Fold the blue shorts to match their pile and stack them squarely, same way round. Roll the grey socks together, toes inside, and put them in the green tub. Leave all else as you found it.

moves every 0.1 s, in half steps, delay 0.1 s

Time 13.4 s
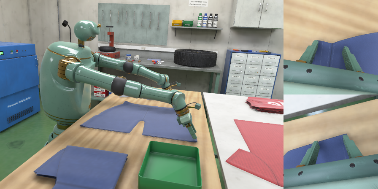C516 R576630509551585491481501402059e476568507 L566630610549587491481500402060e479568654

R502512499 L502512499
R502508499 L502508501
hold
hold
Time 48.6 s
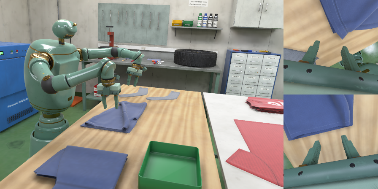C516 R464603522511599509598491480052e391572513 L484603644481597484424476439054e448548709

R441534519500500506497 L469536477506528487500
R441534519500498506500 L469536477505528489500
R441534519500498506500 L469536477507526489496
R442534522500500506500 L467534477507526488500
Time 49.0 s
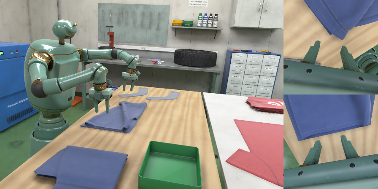C516 R451611526507599508598495481049e380577508 L477611639488599491411485456047e449551708

R443534520498500506497 L469534477506526487500
R443532520498500506500 L469534477505526489500
R445532518 L471534478505526489500
R457524513501500504500 L478526482505520491500
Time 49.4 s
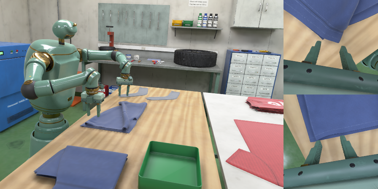C516 R439618530504600507598498480046e370578505 L471619633496600498403496474047e450554704

R470516511 L483518487504512493497
R484508506 L491508494501506496497
hold
L499498502
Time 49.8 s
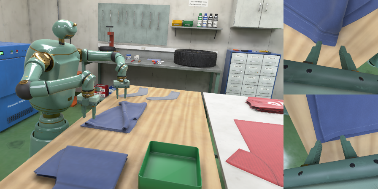C516 R433622532502600507598500480046e365578503 L468623631500600500402500482044e450556701

hold
hold
hold
R499506502 L500508500
R499516502 L500516500
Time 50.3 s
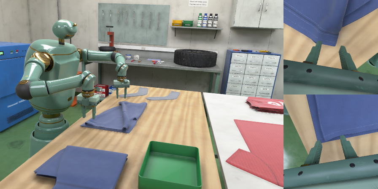C516 R433622532502600508598500480046e365578503 L468623631500600500402500482044e450556701

R499522504 L498522499
R499526504 L496526499
R499526504500498500500 L497528497
R499526504 L499526498
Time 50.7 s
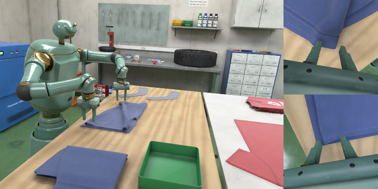C516 R434626532502600508598500481046e364580504 L468628631500600500402500482044e450559701

R499522504 L498524499
R497518503500500500494e498516506 L498518499500500500496
L498510499
R496502501500500500495 L498504499500500500492
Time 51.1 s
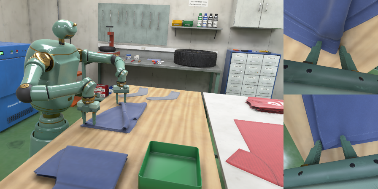C516 R433631533502600508598500481040e364583505 L468633630500600500402500482043e450563700

R496500501
R496500501500500500493 L498504501499500502492
R496498501
R496498501500500500495 L498504499502500501496
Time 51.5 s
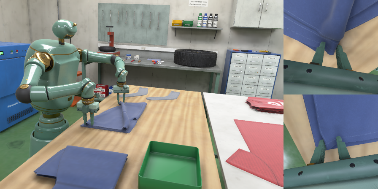C516 R433632533502600508598500481028e363583505 L468633630501600500402501482028e450563700

R496500501
R496500501500500500495 L496504501499500502493
R496498501
R495498503500500500495 L496504501499500502495
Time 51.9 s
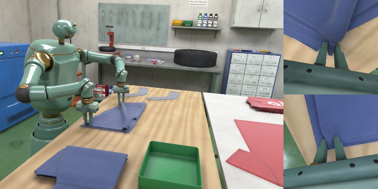C516 R432632533502600508598500481018e363583505 L468633630501600500402501482018e450563700

R493500502
R494500500500500500493 L498502501501500502493
R496498501500500500493 L498502501501500502493
R496500501500500500495
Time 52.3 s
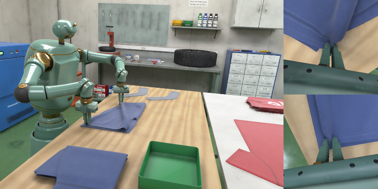C516 R431632533502600508598500481010e362582504 L468633630501600500402501482006e450563700

R498500501500500500495 L498502501500500500500
R498500499500500500495
hold
hold
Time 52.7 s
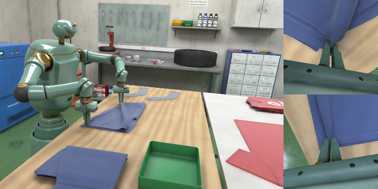C516 R430631534502600508598499481005e361582504 L468633630501600500402501482006e450563700

hold
R499502502499500502490
hold
hold
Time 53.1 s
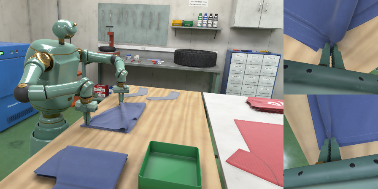C516 R431631534502600507598500481004e362582504 L468633630501600500402501482006e450563700

hold
R498500499 L500500500
R500494500500500500500 L502496501500502500500
R504484499501500498500 L504488501501504498500
R507472498 L508480502501504498500
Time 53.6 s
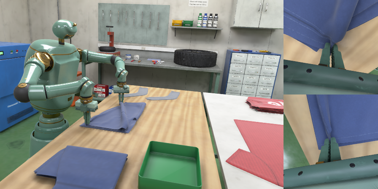C516 R431631534502600507598500481003e362582504 L468633630501600500401501483006e450563700

R512460495499502496500 L512474501501504496490
R516456496500502494500 L515470500500506494500
R518450494500500494500 L516466500500508494500
R522446494499500496500 L518464501502508494500e500474500
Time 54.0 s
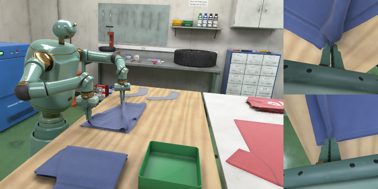C516 R433623533505600507598497480003e363579503 L471627630504600500401504487005e450560700

R524444494497500495500 L523464500502508494500e499474498
R527444493498500493500 L523464500500510494500
R526446495500500494500 L525464500500510492500
R529446493500502494500 L525466500500508492500
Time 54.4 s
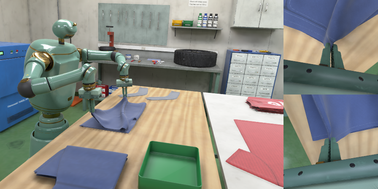C516 R439611531509599506598492481003e368575503 L475620630508600500401508493005e450555700

R531448492498502493500 L525466498502508494500
R531448492498500493500 L527464499502510494500
R531450492498500493500 L527466499500508492500
R533450492498500491500 L529468500499506489500
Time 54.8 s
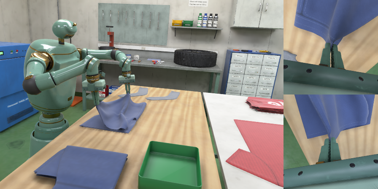C516 R446600529513599505597488480003e374571504 L481612630513599500401513500005e450551699

R533450492499502489500 L529466500499506489500
R536448491499502489500 L530466498501506490500
R540448490499500489500 L532466498501506490500
R542448491499500489500 L534468497499506489500
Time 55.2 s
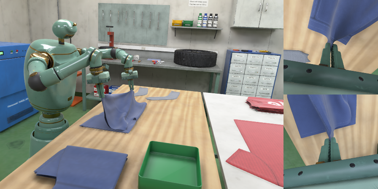C516 R453589528520598504596482480003e380567506 L488605630520598499402520505005e450549698

R544450491499502489500e538488519 L534468497499506489500
R544452491499502489500e540490521 L534468497499506489500
R546456490499502489500 L536472497499506489500
R549458488497500489500 L538476496499506489500
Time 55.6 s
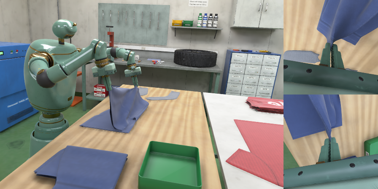C516 R463578525527596504594475479003e388564510 L496599629527596497404527509005e449547696

R548466490497500489500 L536480495499506489500
R550472491499502489500 L536482495499506489500
R551478489499502489500 L538486496499504489500
R553482487497502489500 L541486494499504489500
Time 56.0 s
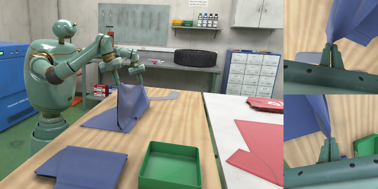C516 R474570523533594503592468479003e397561516 L504594628533594495407534513005e449547694

R555486490496502491500 L539488494499504489500
R555488490496500491500 L539490494499504489500
R550490491498500491500 L536492495499504489500
R548492490498502491500 L533492494498502491500
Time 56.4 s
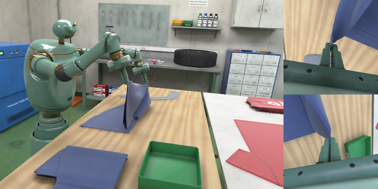C516 R487567521539592502590462479003e405558524 L513592626540592493410540516005e449548690

R540494490498502493500 L528494495498502491500
R533494492498502493500 L524496496
R522496496 L515496498499502496500
R513498497 L509496498
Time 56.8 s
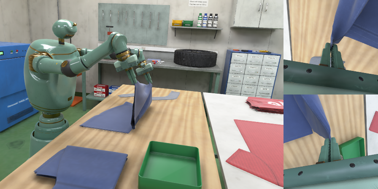C516 R496566519543590501588458478003e411553530 L520591625544589492412545517005e449549686

R505498497499500498500
hold
hold
hold
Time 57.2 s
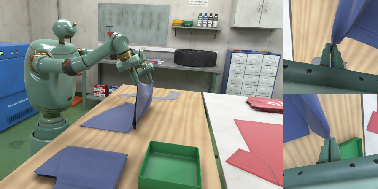C516 R498566518544590500588457478003e412552531 L521591625545589491413546517005e449549685

R499498502
hold
hold
hold
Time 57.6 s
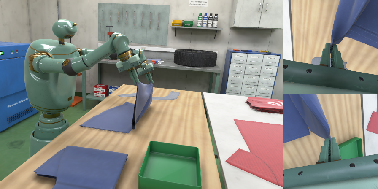C516 R498566518544590500588457478003e412552532 L521591625545589491413546517005e449549685

hold
hold
hold
hold
hold
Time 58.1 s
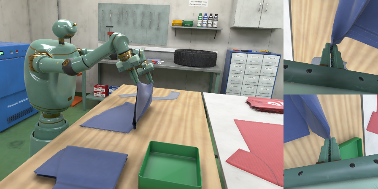C516 R498566518544590500588457478003e412552532 L521591625545589491413546517005e449549685

hold
hold
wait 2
R498504499 L500502500
R499512498 L499506502
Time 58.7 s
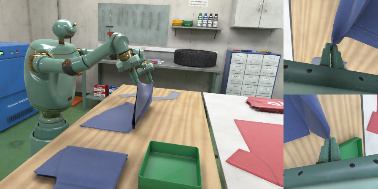C516 R498566518544590500588457478003e412552532 L521591625545589491413546517005e449549685

R499522496 L497512503
R499530496 L497516505
R499534496 L497520505
R499536498 L497522505501500498500
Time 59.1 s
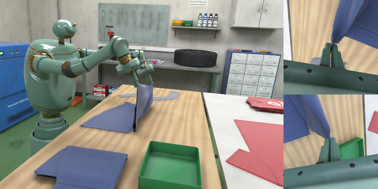C516 R498571518544590500588457479003e411556530 L521594625545589491413546517005e449551686

R494534500 L497520505
R489534501499500498500 L494518507
R484532500 L490518506499500498500
R481532501501500498500 L486520505e503502521
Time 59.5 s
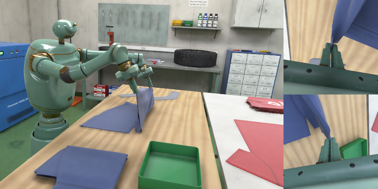C516 R497579517545589500587456479003e408563528 L520599626546589491413546517005e450553688

R474532503501500498500 L484520506
R470532504 L482516506
R465528505501500498500 L480514505501500498500
R463526507 L478516506
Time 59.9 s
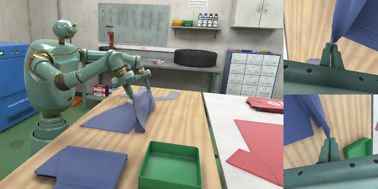C516 R492587518546589500587455479003e402571522 L517603627547588491414547517005e450554693

R459526508499500498500 L476516506
R454524508 L474514505499500498500
R450522509 L472512505
R447520511500500500500 L470510504
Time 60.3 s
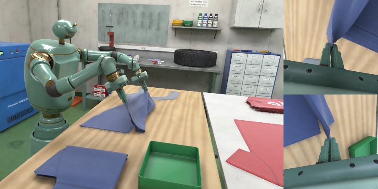C516 R483593520548588499586453479003e393579516 L512607628548587491414549516005e450556697

R449518511 L472510505
R454514510501500498500 L474508505
R464508509 L481504503501500498500
R476504506 L487502503
